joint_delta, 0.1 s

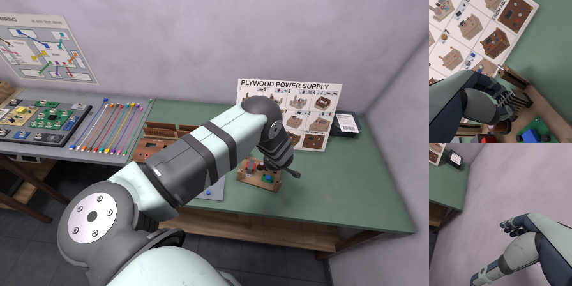R joints 166 -1 -85 100 -79 -37 -11, 332 -454 549, 0 0 -100, 100 0 0, 81, tips 13 -10 103, 18 89 104, 3 90 105, -11 90 102. L joints 98 -5 10 77 26 14 26, 594 182 50, 2 -1 -100, -91 -41 -2, 11, tips 12 -28 104, 20 -51 105, 5 -52 105, -8 -36 47. Torso joints 838. Base. Head 43 52. Camera 109 50 765, 45 42 -79, 69 -73 0

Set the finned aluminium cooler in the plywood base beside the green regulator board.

L491499498491499501500489t502483493i499508497m499509496r500500500 B500500500
